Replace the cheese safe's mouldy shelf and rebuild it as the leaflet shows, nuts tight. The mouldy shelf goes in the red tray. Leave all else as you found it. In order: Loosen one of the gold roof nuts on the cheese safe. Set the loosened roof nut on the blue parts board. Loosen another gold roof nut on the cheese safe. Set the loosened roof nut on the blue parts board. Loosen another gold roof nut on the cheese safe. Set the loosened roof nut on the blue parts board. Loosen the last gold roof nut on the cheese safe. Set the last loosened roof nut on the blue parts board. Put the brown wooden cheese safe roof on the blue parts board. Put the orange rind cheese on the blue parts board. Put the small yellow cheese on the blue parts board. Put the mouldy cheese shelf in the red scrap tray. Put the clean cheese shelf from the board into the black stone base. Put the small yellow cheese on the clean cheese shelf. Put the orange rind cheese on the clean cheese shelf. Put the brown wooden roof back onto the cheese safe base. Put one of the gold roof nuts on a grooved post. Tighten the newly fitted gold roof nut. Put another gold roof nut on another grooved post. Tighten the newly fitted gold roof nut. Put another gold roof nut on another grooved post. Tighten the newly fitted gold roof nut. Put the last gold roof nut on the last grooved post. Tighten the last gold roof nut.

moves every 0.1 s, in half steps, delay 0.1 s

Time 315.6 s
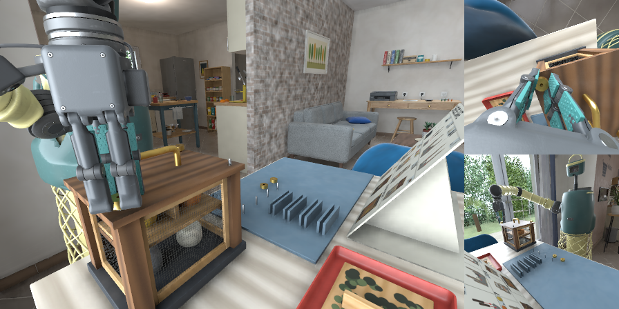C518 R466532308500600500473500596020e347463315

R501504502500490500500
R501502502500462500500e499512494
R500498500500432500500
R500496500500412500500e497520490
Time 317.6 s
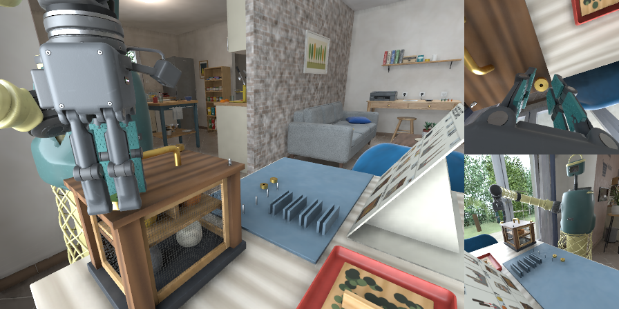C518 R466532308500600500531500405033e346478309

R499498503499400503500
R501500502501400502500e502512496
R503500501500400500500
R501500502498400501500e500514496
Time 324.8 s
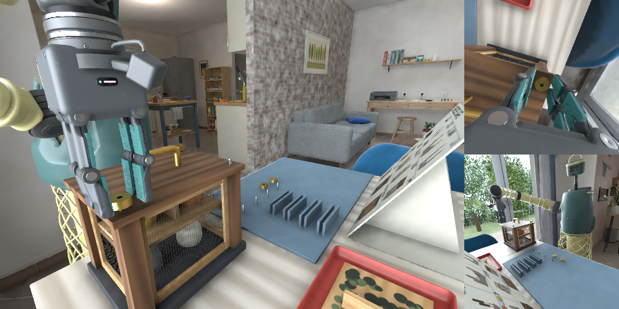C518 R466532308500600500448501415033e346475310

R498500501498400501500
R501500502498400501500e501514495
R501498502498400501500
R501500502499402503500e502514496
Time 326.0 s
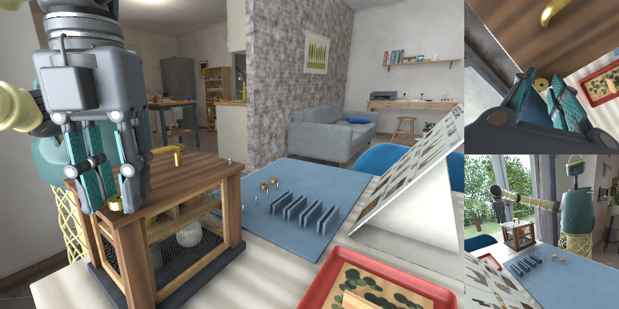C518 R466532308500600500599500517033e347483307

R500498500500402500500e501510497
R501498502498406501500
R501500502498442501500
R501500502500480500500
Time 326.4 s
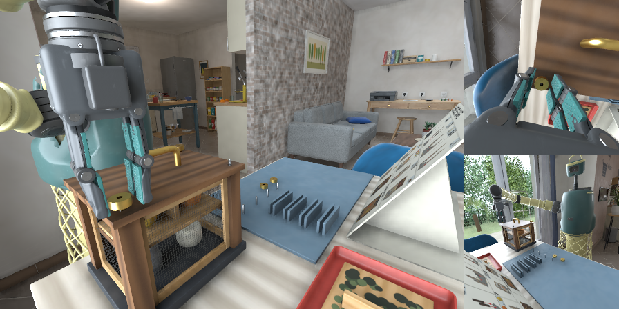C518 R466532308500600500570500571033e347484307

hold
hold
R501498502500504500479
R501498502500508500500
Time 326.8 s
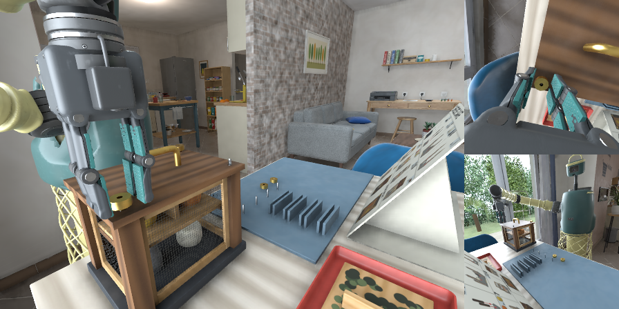C518 R466532308500600500570500572033e347484307

R498498501500526500500e499504498
R501498502500546500500
R501498502500570500500
R501498502499590498500e499492503
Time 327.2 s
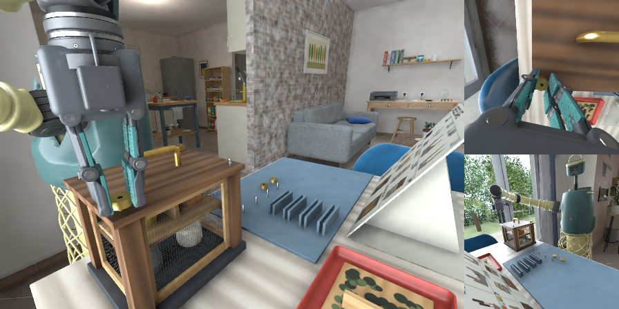C518 R466532308500600500590500544021e347483307

R501498502499600498500
R501498502502600499500
R501498502501600497500e501494502
R501498502499598498500
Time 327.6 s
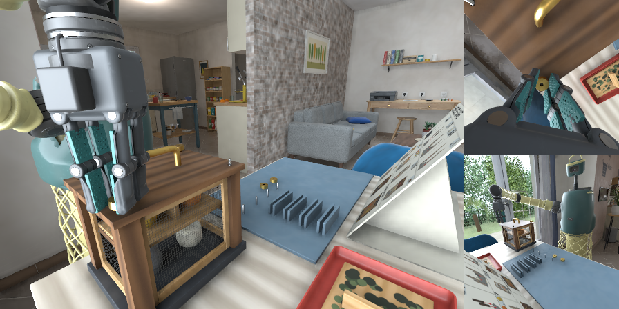C518 R466532308500600500595500470021e346481308

R501498502499598498500
R501500502501600497500e497494502
R501500502501600497500
R501500502500600500500
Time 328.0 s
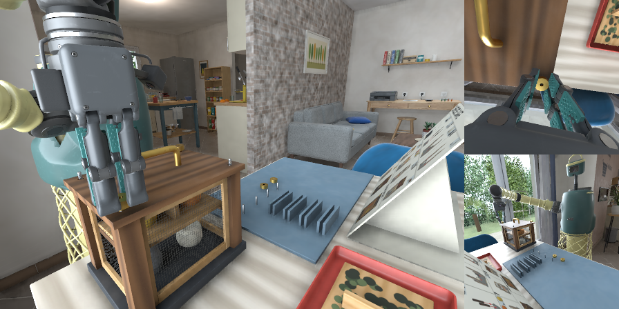C518 R466532308500600500549500413021e346479308

R501498502500600500500e500488504
R501500502500600500500
R501500502501598497500e499490503
R501500502501600497500
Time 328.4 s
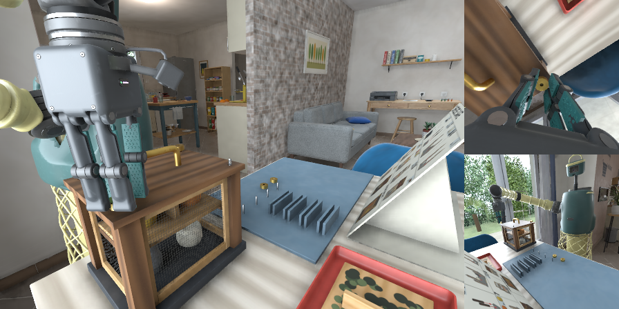C518 R466532308500600500475500403021e346476309

R501500502501600497500e498490504
R501500502502600499500
R501500502502598499500e500488504
R501500502501600497500
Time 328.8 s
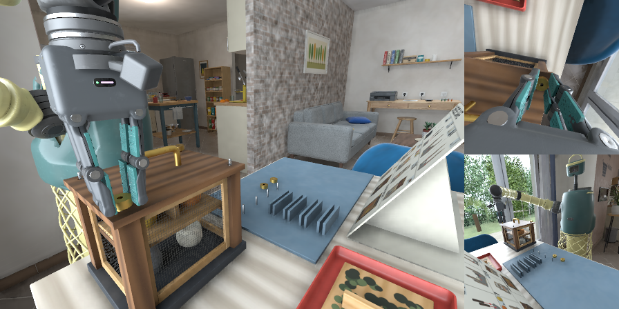C518 R466532308500600500415500447021e346473310

R501500502501602497500e500488504
R501500502501604497500
R501500502501604497500e499486505
R501500502501606497500
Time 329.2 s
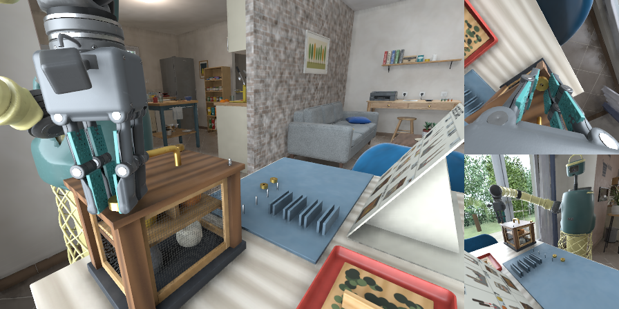C518 R466532308500600500403500522021e346469312

R501500502501604497500e499486505
R501500502499604498500
R501500502500604500500e501482509
R501500502499596498500
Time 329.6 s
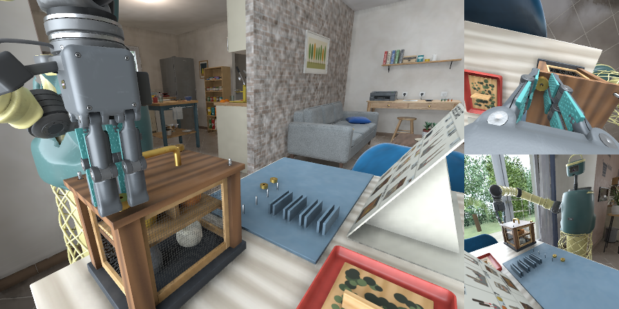C518 R466532308500600500448500585021e347465314

R501500502499560498500
R501500502500522500500
hold
hold
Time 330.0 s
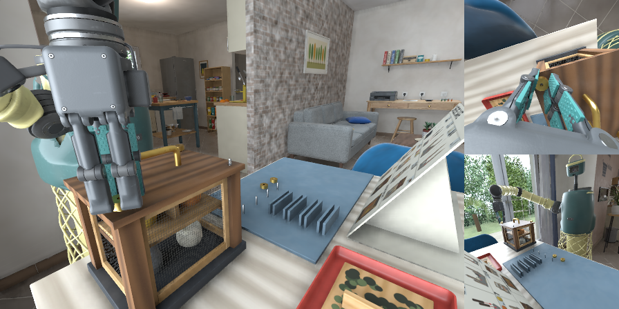C518 R466532308500600500473500596021e347463315

R501500502500496500512
R501500502500492500500e497510495
R500498500500474500500
R498498501500452500500
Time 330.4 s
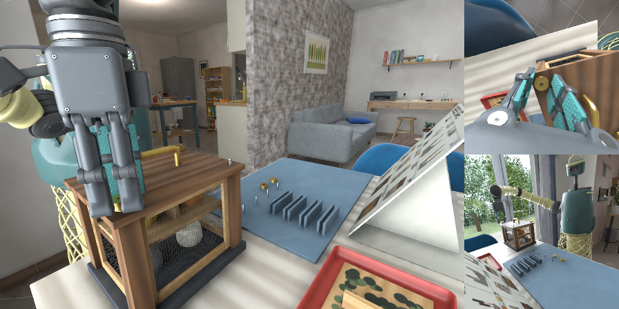C518 R466532308500600500464500593033e347465314

R499498503500428500500e498516492
R501500502498406501500
R502500499498398501500e499520491
R500500500499396503500
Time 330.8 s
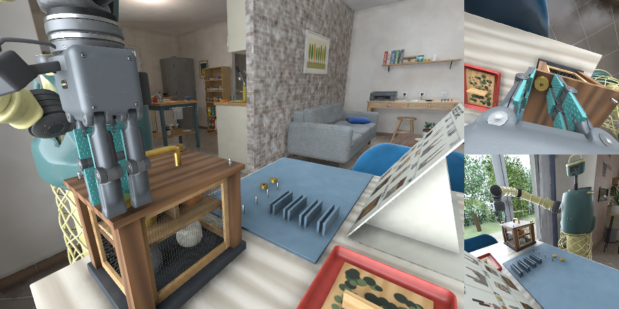C518 R466532308500600500414500552033e346468312

R499500503501396502500e498520492
R501498502500396500500
R500498500498396501500e500520493
R501498502498396501500
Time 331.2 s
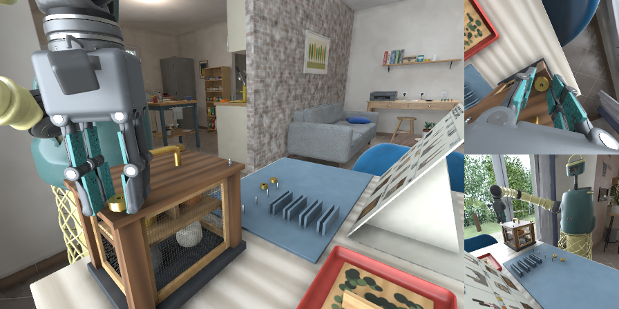C518 R466532308500600500403500475033e346472311

R501500502501398502500e499516494
R501500502501400502500
R501500502498402501500e501516495
R499498503498400501500
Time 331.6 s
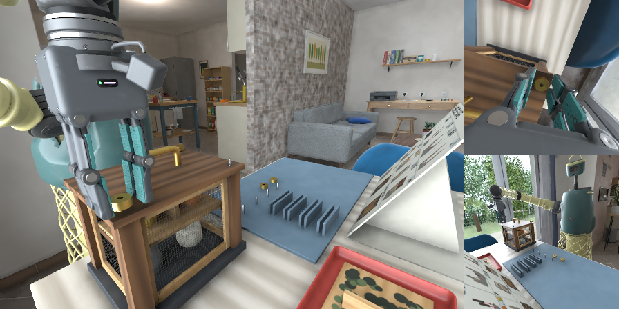C518 R466532308500600500448500415033e346475309

R498500501498400501500
R500498500500402500500e500512496
R501498502500402500500
R501500502498400501500e501516495
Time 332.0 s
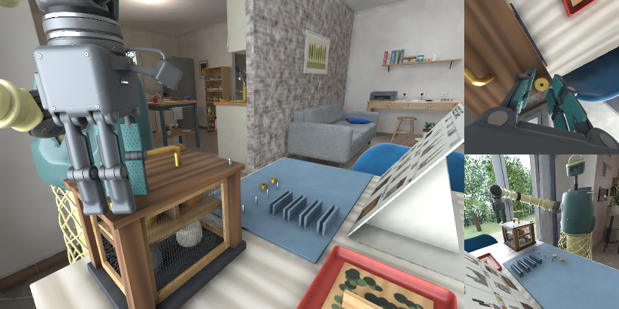C518 R466532308500600500512500401033e346477309

R501500502498400501500
R501500502499400503500
R501500502499400503500e502512496
R501498502500402500500
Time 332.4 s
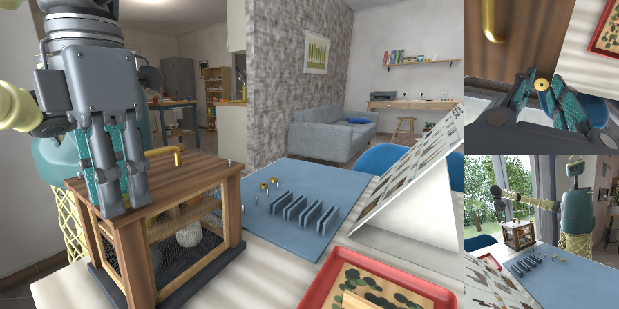C518 R466532308500600500577500437033e346479308

R500498500500402500500e498512497
R498500501498400501500
R499500503498400501500e498512497
R501498502500400500500
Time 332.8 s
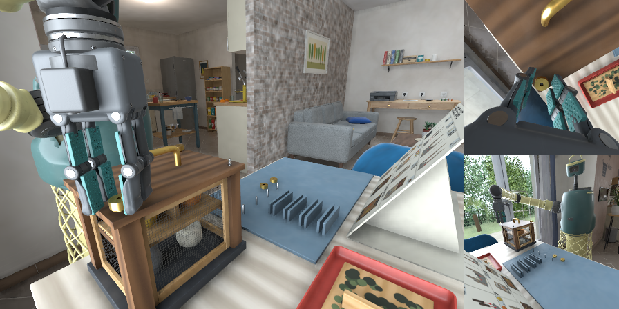C518 R466532308500600500599500516033e346483307

R500498500500400500500e502512496
R501500502498408501500
R501500502498444501500
R501498502500480500500
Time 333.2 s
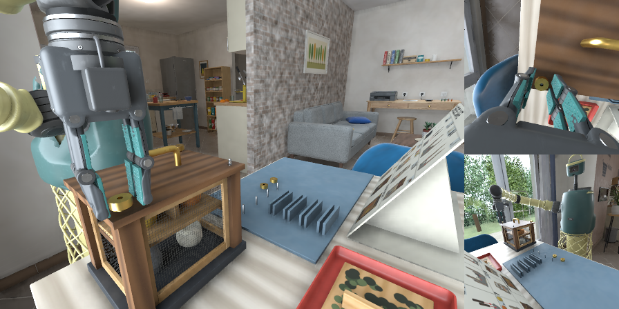C518 R466532308500600500571500571033e347484307

hold
hold
R501498502500502500479
R499498503500508500500
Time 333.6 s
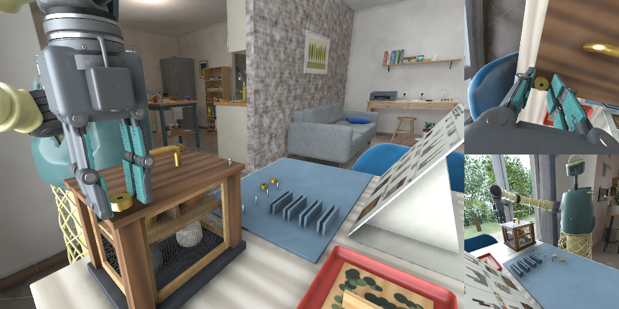C518 R466532308500600500570500572033e347484307

R499498503500526500500
R501500502500546500500e500500500
R501500502500572500500
R501500502500590500500e497494502
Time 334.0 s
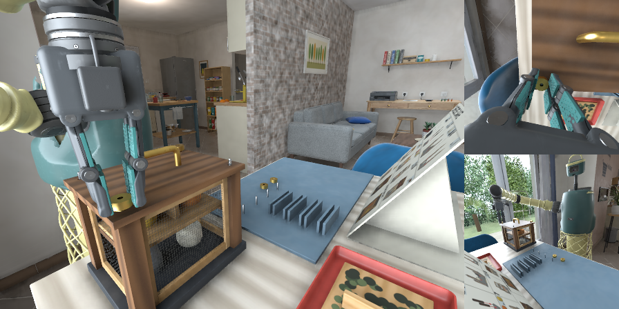C518 R466532308500600500586500551021e347484307

R501500502500598500500
R501500502502600499500e499492503
R501500502501600497500
R501500502499600498500e497492502
